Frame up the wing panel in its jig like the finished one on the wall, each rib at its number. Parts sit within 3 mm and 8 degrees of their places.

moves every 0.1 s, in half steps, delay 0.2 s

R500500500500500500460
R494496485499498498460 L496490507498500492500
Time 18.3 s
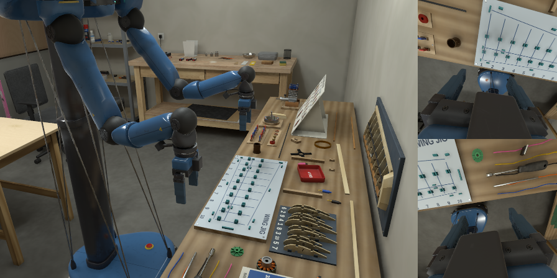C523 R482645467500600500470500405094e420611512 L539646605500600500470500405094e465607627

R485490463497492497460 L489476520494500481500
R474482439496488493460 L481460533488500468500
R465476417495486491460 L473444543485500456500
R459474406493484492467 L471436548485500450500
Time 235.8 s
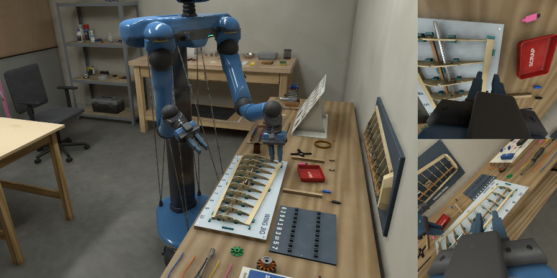C523 R494650549560546434420533450023e443667655 L572676581512599491587485454024e543640658

R534528469551528478500 L542476578485552469500
R534530469551530478500 L541476578487552466500
R533532468549530479500 L543472579492550464500
R533530468548532481500 L542468580494548461500
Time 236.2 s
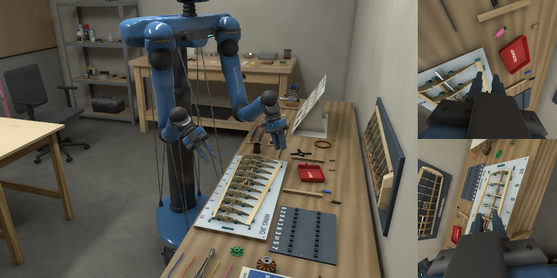C523 R502657542557560443421560485023e447667640 L580670597526592472559462429024e541654676

R533528468550534482500 L540468582497546458500
R534528469548536483500 L540466582498544456500
R534528469547538485500 L540464582501544456500
R533528468546540487500 L540464582503542453500
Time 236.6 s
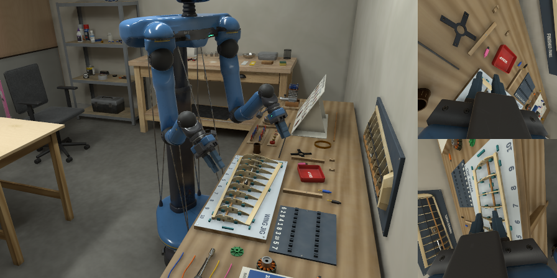C523 R511665534553573456435568535023e454663624 L590661617540579454509446416024e537664700

R532528469546540489500 L540466582503538450500
R532528472543538492500 L540466582505536449500
R529526472539538494500 L539466583507534448500
R524518478531530495500 L539470583509532447500
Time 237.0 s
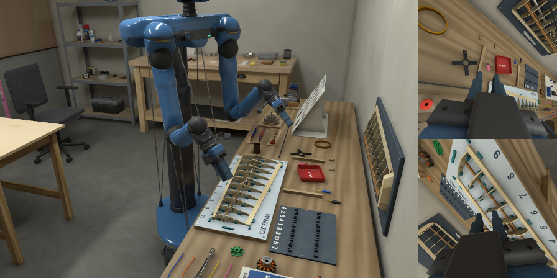C523 R517670528548581467454555569023e459659614 L598654633550565443470451418024e531667712

R516512485520520496500 L539470583508530444500
R507506492510510498500 L538472582510526445500
R501500498503504500500 L534474577510522448500
L527480557507516458500
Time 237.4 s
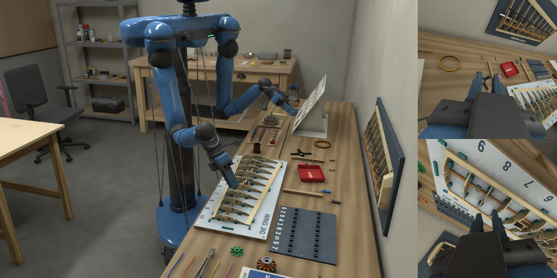C523 R522675524545586475471540587023e464653606 L607647652558547433435476428024e519667724

L520486538506508471500
L510494519505504485500
hold
L500500500
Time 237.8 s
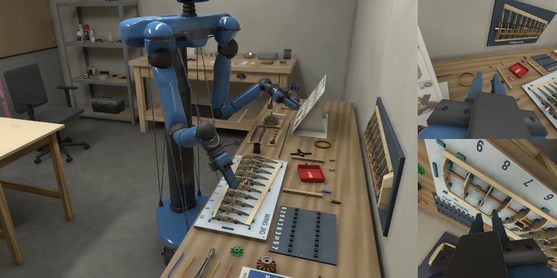C523 R522674524545586475472540587023e464653606 L612643664562535429425500434024e511666725

hold
hold
B500500505
B500500513
B500500522
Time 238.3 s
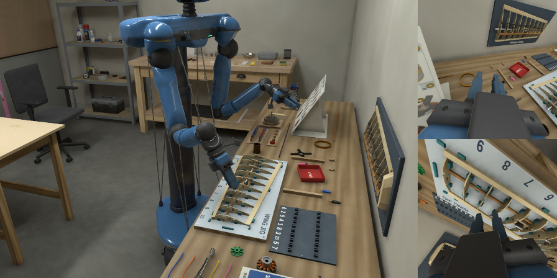C523 R523674524545586476471540587023e465653606 L612643664562534429425500434024e511666725

B500500531
B500500540
B500500548
B500499554
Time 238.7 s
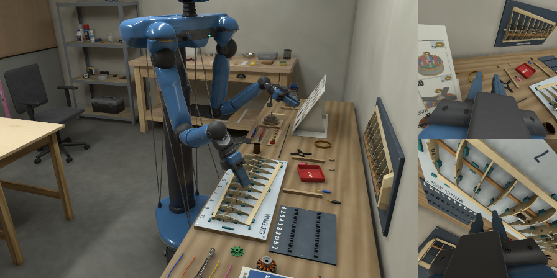C523 R536674528546586479465540585023e470653605 L615643675567535434430500429024e510666727

B500499561
B500499567
B500500571
B500500574
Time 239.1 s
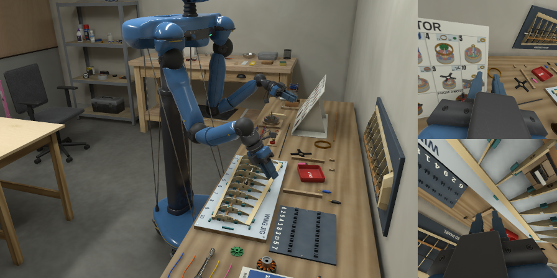C523 R565674542549586488450540577023e486653606 L617643701578535447444500417024e504666733

B500499577
B500499579
B500499580
B500499579
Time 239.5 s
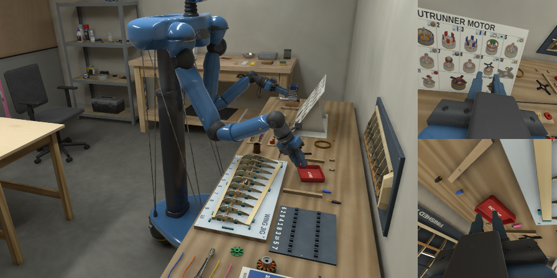C523 R599674568551586499434540564023e507653612 L612644734588535467464500407024e496666739

B499499576
B500500574
B500500570
B500500565
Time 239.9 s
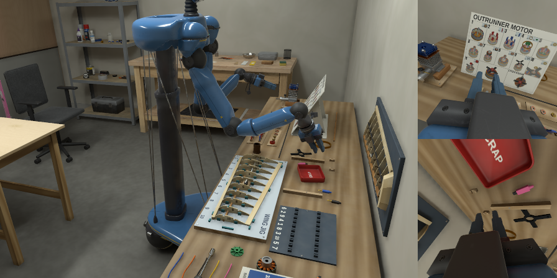C523 R627674602549586512420540546023e527653623 L600644767593535489488500401024e485666744

B500499559
B500499552
B500499545
B500500537
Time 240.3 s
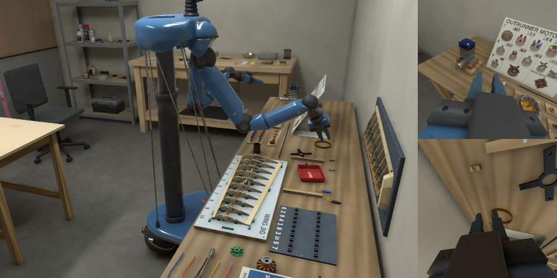C523 R643674635546586521413540529023e541653636 L584644791594535507508500400024e476666746

B500500529
B500500521
B500500511
hold
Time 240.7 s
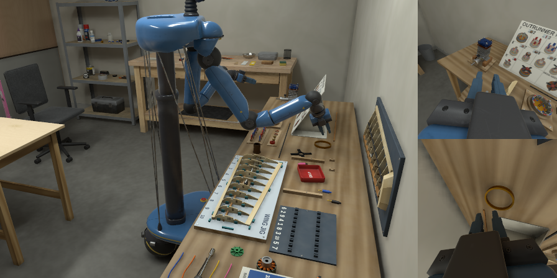C523 R649674653544586526410540520023e549653644 L573644802592535517518500402024e470666746

hold
hold
hold
hold
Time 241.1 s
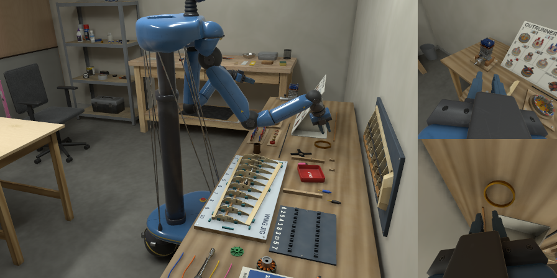C523 R649674655544586526410540519023e550653646 L572643803592535518519500402024e470666746

R511486498507504507506
R525476499513510517500
R539486508516514525500
R547504521513516527500
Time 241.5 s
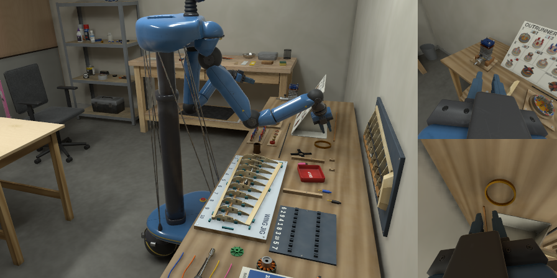C523 R651672655541587528409535522023e551652645 L572643803592534518519500402024e470666746

R545518541504514523500
R536526556494510519500
R524528547494506511500
R514528531497504504500
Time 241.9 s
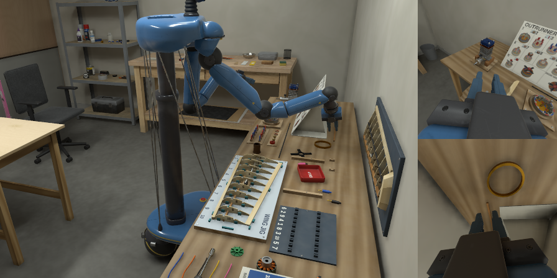C523 R661675661527592530407516534023e566640646 L573644803592535518519500402024e470666746

R510526514498502500500
R505522507
R502512502
hold
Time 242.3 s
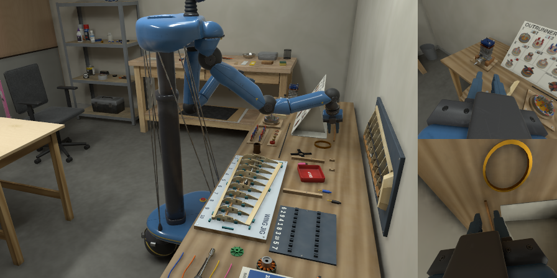C523 R664681668524593527408514536029e570635651 L572644803592535518519500402024e470666746

hold
hold
hold
hold
R505516505500498500484
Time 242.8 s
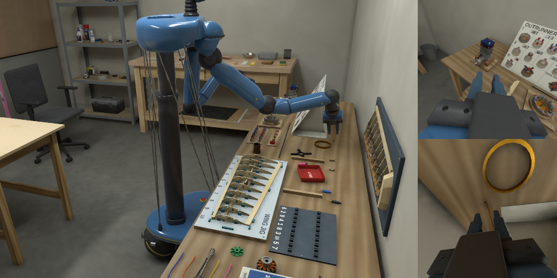C523 R664681668525593527408514536029e570635651 L572644803592535518519500402024e470666746

R510532510
R512538512
R512536512
R508528510
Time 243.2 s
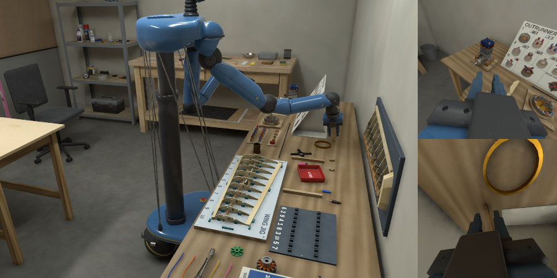C523 R665686669524593527407514535029e571634651 L572643803592535518519500402024e470666746

R505518507
R504508503
R500502500
hold
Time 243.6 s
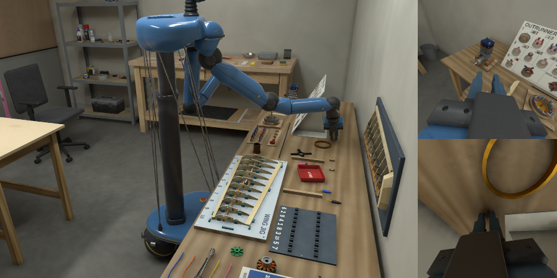C523 R667692671524593527407514535013e573632652 L572644803592535518519500402024e470666746

R500500500500498500487
hold
hold
hold
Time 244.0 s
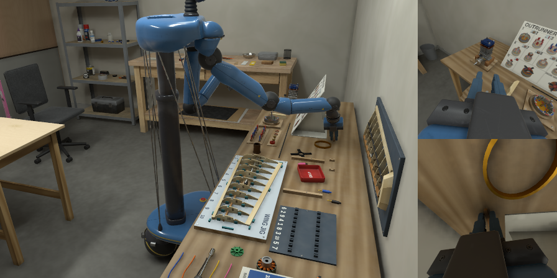C523 R667692671524593527407514534013e573631652 L572643803592535518519500402024e470666746

hold
hold
hold
hold
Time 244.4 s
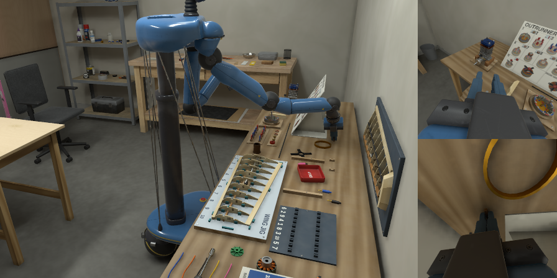C523 R667692671524593527407514534006e573631652 L572644803592535518519500402024e470666746

R501498476
R502498447
R501498431
R500498427
R496500424
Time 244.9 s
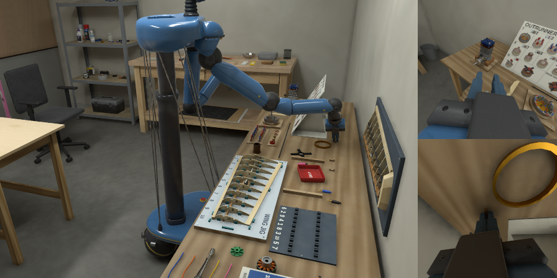C523 R668692664524593527407514534006e574631650 L572644803592535518519500402024e470666746

R492500423
R488498426
R483498428
R479500427
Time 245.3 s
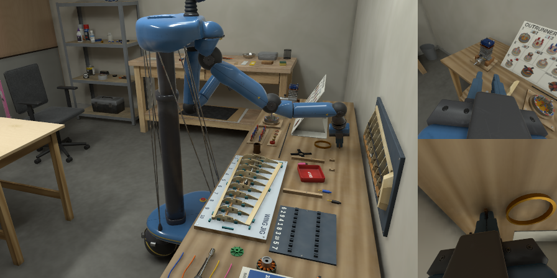C523 R667692647524593527407514534006e574630642 L572644803592535518519500402024e470666746

R477500428
R475500430
R475498428
R475500428
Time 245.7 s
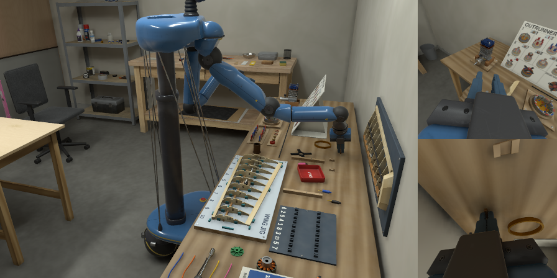C523 R662692631524593528407514534006e571633634 L572643803592535518519500402024e470666746

R475500428
R475500430
R474500432
R479498439
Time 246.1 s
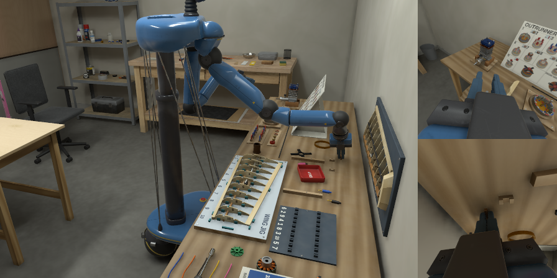C523 R656692614524593527407514534006e568634627 L572644803592535518519500402024e470666746

R484498454
R492500476
R497500493
R500498500
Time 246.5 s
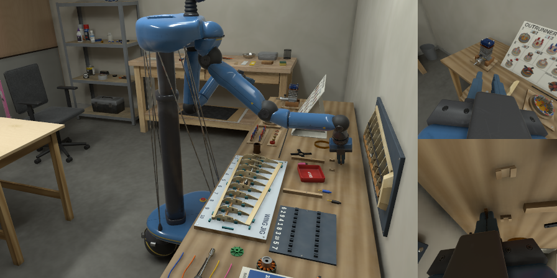C523 R652692603524593528407514534006e566633620 L572643803592534518519500402024e470666746

hold
R500500500500500500510
R500500500500500500507
hold
hold
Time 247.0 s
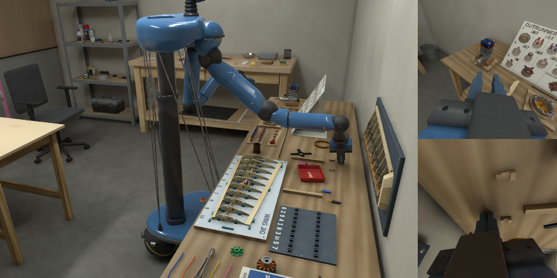C523 R652692602524593527407514534006e566632620 L572644803592535518519500402024e470666746

hold
hold
hold
hold
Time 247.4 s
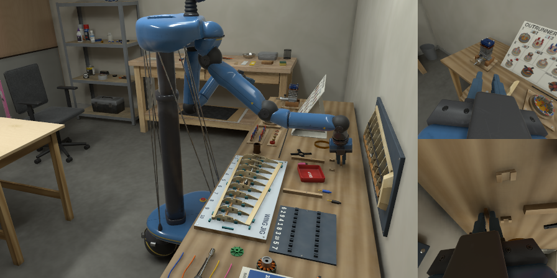C523 R652692602524593527407514534013e566632620 L572644803592535518519500402024e470666746

hold
R500474500
R499450504500502500516
R504440519496502501500
R509442540491500502500
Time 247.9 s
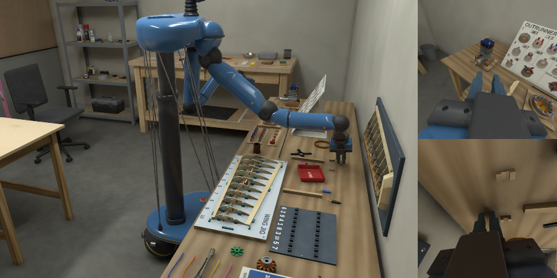C523 R652688602524593527407514534013e566633620 L572644803592535518519500402024e470666746

R516458566485502503500
R524476588479504504500
R528484599477504504500
R528486597477504504500
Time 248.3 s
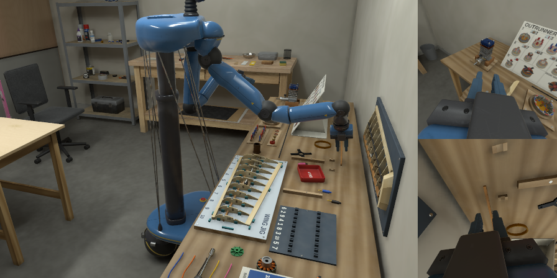C523 R654678611523595520407515535029e567634626 L572643803592534518519500402024e470666746

R527490595477504504500
R525494590479502504500
R521512569483502503500
R518530542489502502500
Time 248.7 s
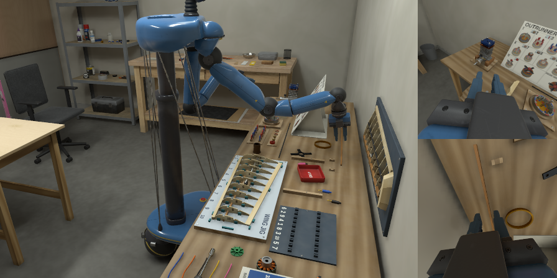C523 R660675633521598502408519534029e571634641 L572644803592535518520500402024e470666746

R513534519
R507528503498500500500
R503514496
R500502498500500498500
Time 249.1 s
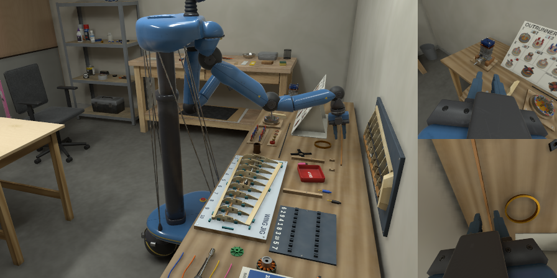C523 R664680643519598493408520534029e574631649 L572644803592535518519500402024e470666746

hold
hold
R500500500
hold
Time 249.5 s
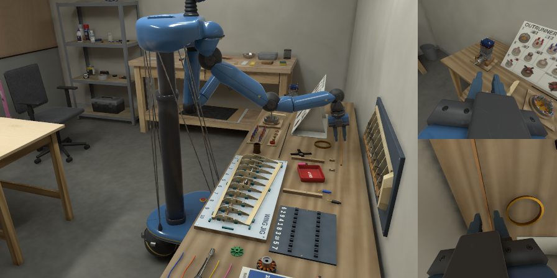C523 R665682643519598493408521534029e574631649 L572643803592535518519500402024e470666746

hold
hold
R502516498500500500484
R507532497
R509540496
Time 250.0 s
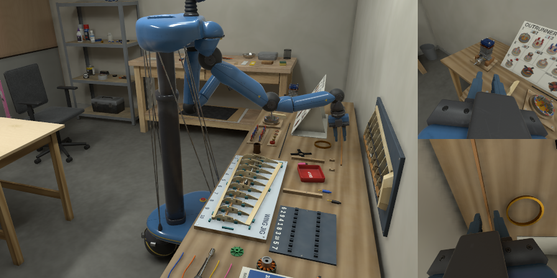C523 R665682643520598493408521534029e574631649 L572643803592535518519500402024e470666746

R509538496
R505530497
R502518498
R502508500
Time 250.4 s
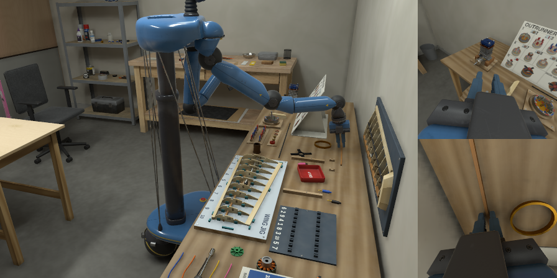C523 R667691642519598493408520534013e576628648 L572644803592535518519500402024e470666746

hold
R500500500
R500500500500500500487
hold
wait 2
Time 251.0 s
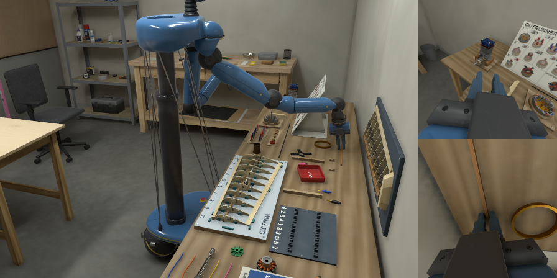C523 R667693642519598493408521534013e576627648 L572644803592535518519500402024e470666746

hold
hold
hold
hold
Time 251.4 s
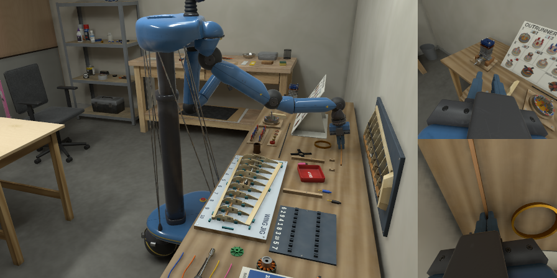C523 R667693642519598493408521534006e576627648 L572643803592534518519500402024e470666746

R498482500
R496458501
R493436503
R489426504
R491434502
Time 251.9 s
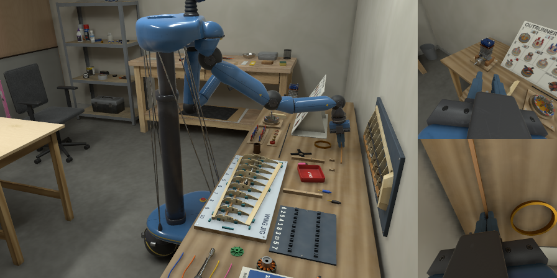C523 R667688642520598493408521534006e575629648 L572644803592535518519500402024e470666746

R498452502
R502474500
hold
hold
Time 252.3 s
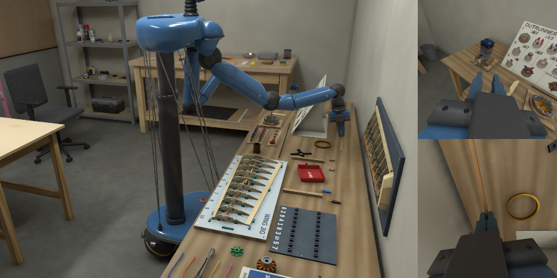C523 R665674643520598493408521534006e575629649 L572643803592534518519500402024e470666746

hold
B500500499
B499501491
B498504477
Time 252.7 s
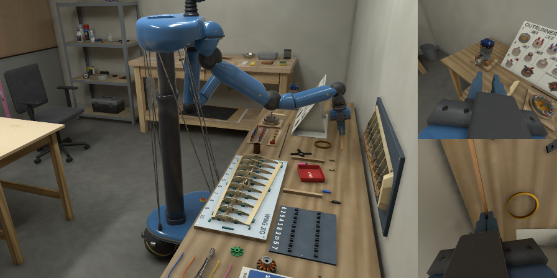C523 R665674643519598493408521534006e575629649 L572644803592535518519500402024e470666746

B496507460
B495509447
B494510439
B494510435
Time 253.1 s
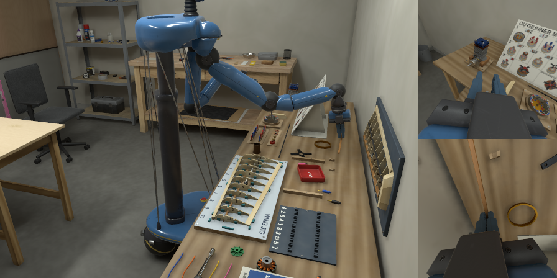C523 R660674631519598491411521540006e570629643 L578644797593535512513500401024e472666747

B495510435
B495510439
B496508448
B497506461
